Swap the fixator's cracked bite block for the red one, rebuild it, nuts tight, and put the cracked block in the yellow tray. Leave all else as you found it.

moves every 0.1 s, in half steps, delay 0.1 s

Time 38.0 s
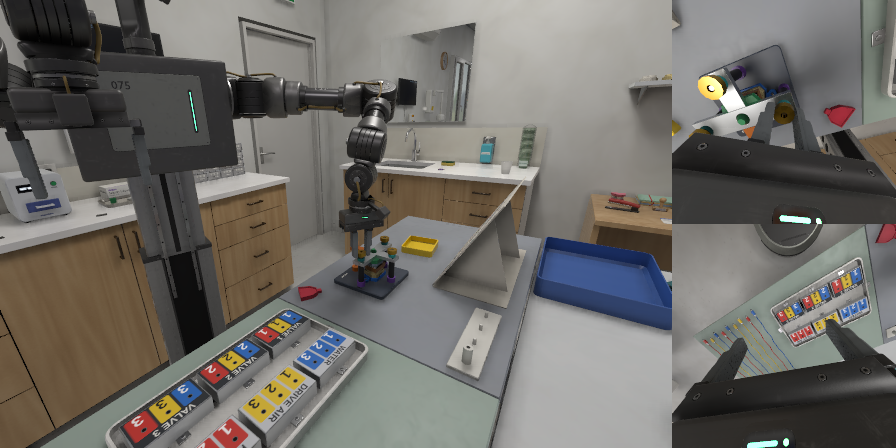C519 R414524351500600500581500559110e360419350 L515592434500600500416500445026e532493484

L500500498500378500500e500506502
L500500498500378498500
L500500498500376498500
L500500498500378500500
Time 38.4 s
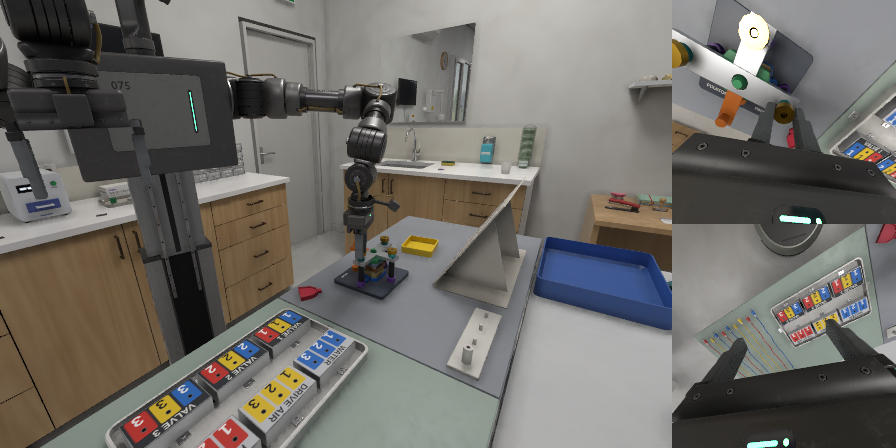C519 R414524351500600500580500559110e360419351 L515592434500600500478500403026e532494485

L500500498500376500500e500506502
L500500498500376500500
L500500498500378500500
L500500498500378500500
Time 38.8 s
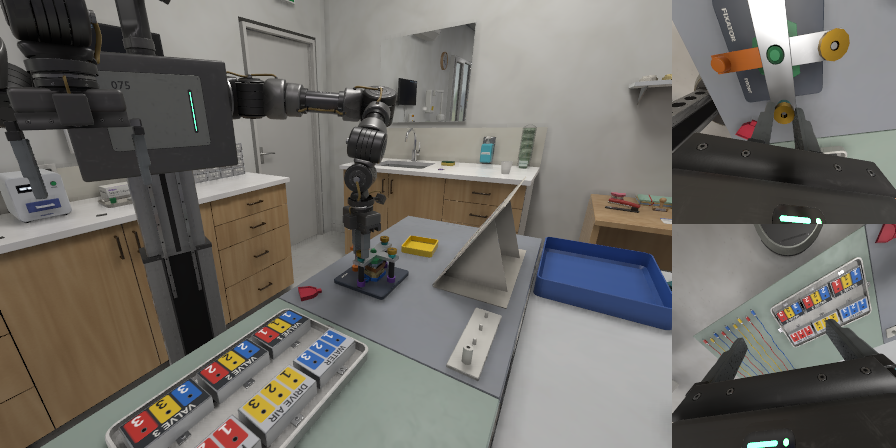C519 R414524351500600500581500559110e360419350 L515592434500600500569500428026e532496486

L500500500500376500500e500504502
L500500500500376500500
L500500500500378500500
L500500500500378500500
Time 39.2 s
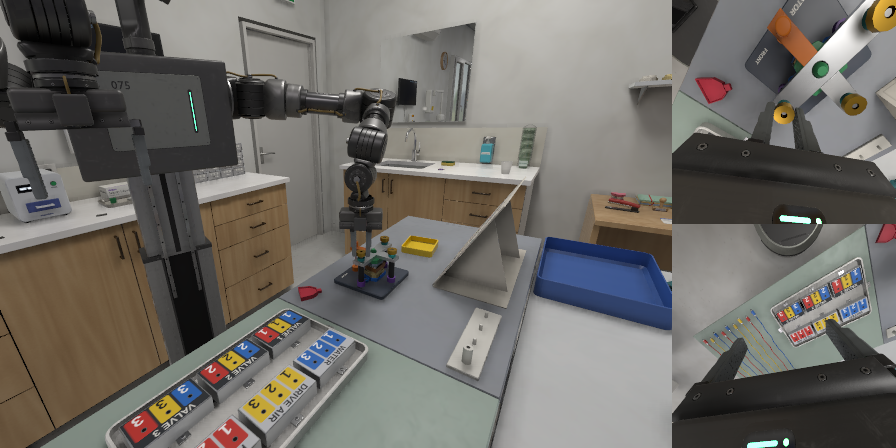C519 R414524351500600500581500559110e360419350 L515592434500600500600500508026e531498486

L500500500500378500500
L500500500500384500510e500504502
L500500500500426500508
hold
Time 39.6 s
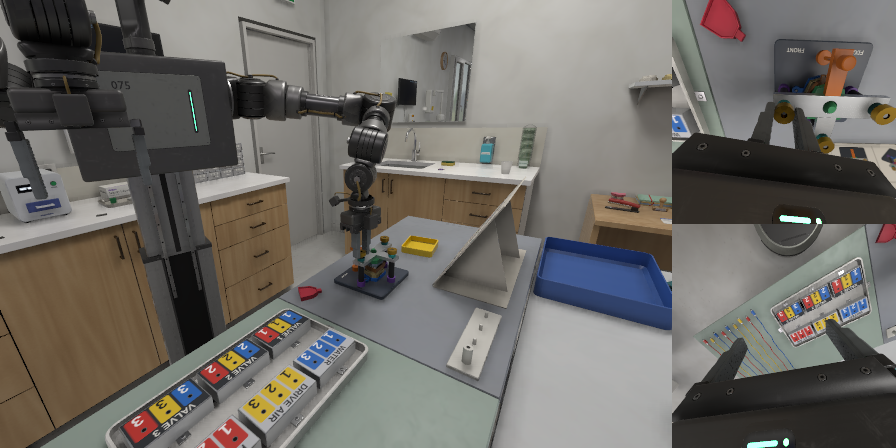C519 R414524351500600500581500559110e360419350 L515592434500600500562500579032e531499487

L500500500500496500500
L500500500500508500500
L500500500500548500500
L498500500500590500500
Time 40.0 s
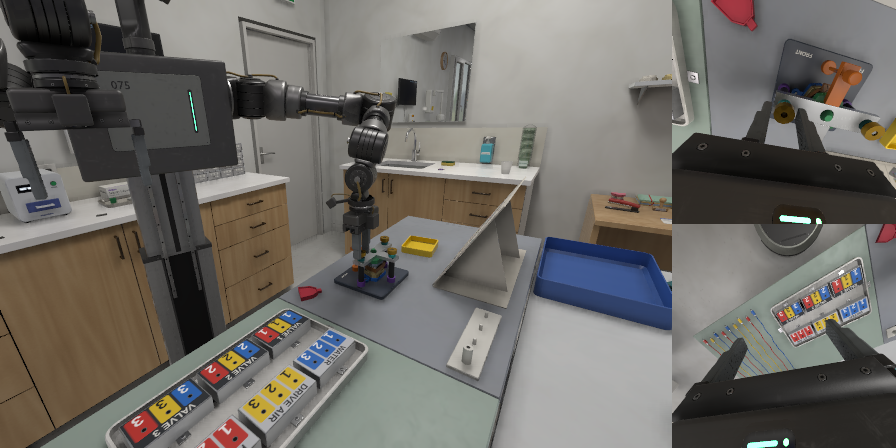C519 R414524351500600500581500559110e360419350 L515592434500600500562500578034e531499487

L498500500500612500500e501488494
L498500500500618500500
L500500500500618500500
L500500500500618500500
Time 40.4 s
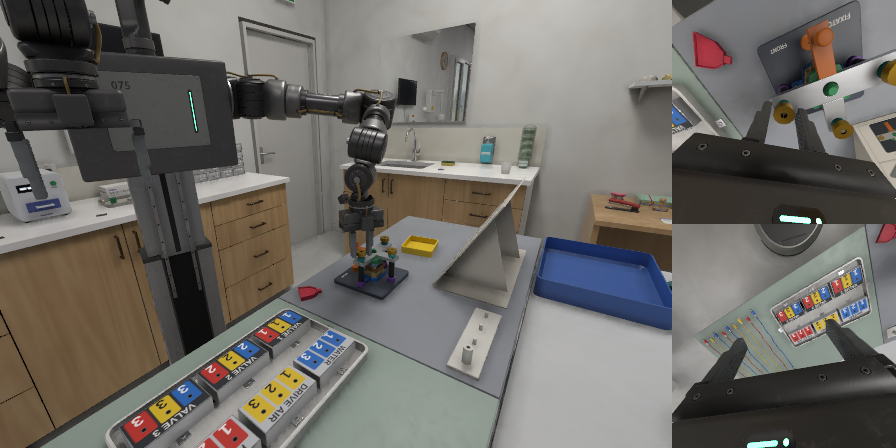C519 R414524351500600500581500559110e360419351 L515592434500600500599500510034e531497486

L500500500500618500500
L500500500500618500500e501486494
L500500500500618500500
L500498500500620500500
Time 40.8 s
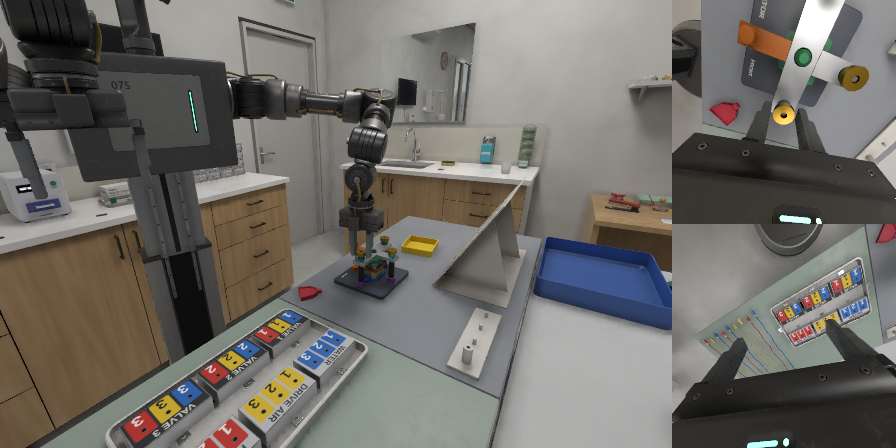C519 R414524351500600500581500559110e360419350 L515592434500600500573500432034e532495485

L500498500500618500500
L500498500500620500500
L500500500500618500500e501492496
L500500500500620500500
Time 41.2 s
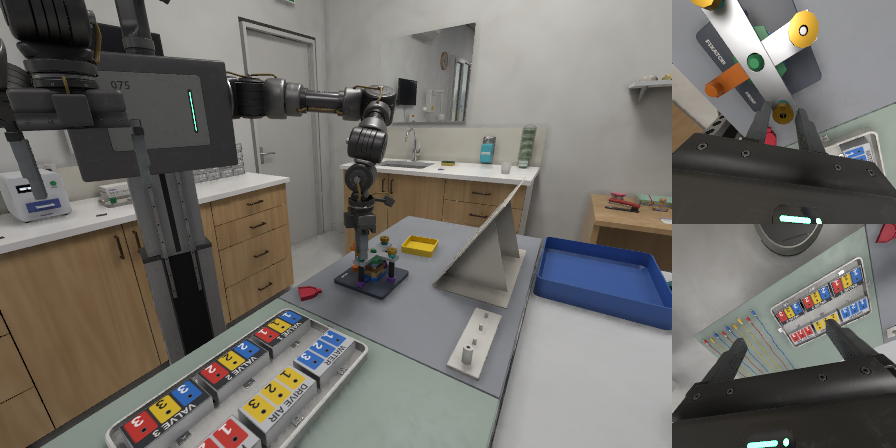C519 R414524351500600500581500559110e360419350 L515592434500600500497500400034e532494485

L500500500500618500500
L498500500500618500500e501490496
L500500500500618500500
L500498502500618500500e501484496
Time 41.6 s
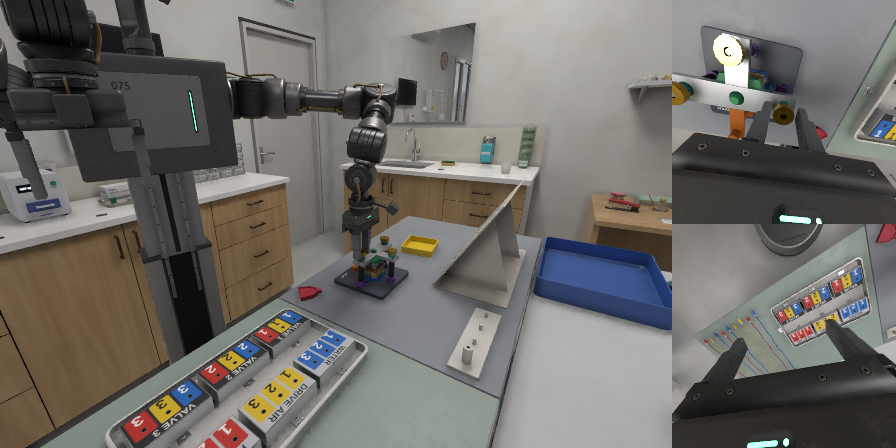C519 R414524351500600500580500559110e359419351 L515592434500600500430500429034e532493484

L500498502500618502500
L500500500500618502500
L500502500500618500500
L500498498498612500466
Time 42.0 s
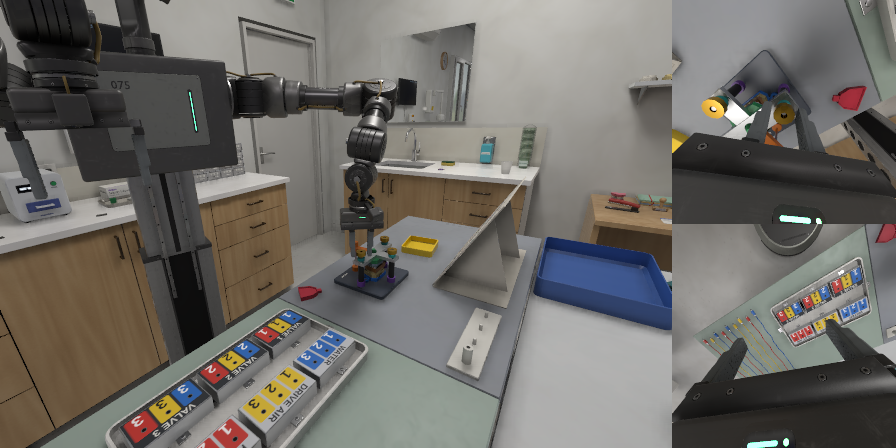C519 R414524351500600500581500559110e360419350 L515592434499600500401499516034e532491483

L500498500500576500500e500488492
L500500500500534500500
hold
hold
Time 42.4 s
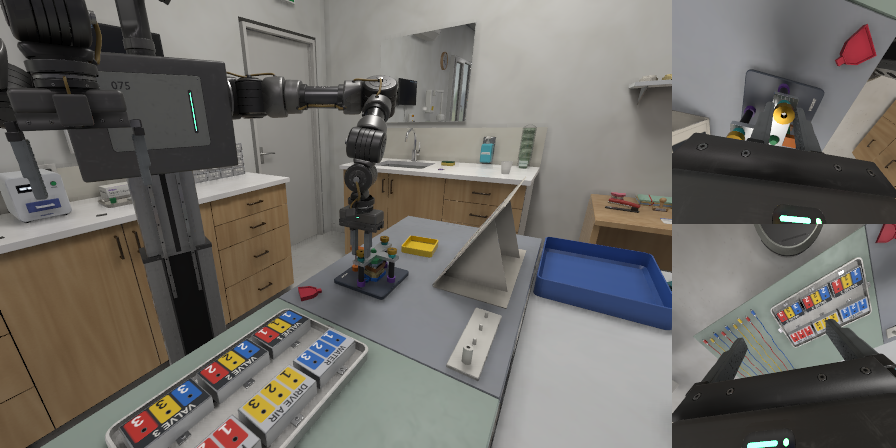C519 R414524351500600500580500559110e360419351 L515592434500600500418500558027e532489482

hold
hold
hold
L500498500500450500500
L500498498500400500500
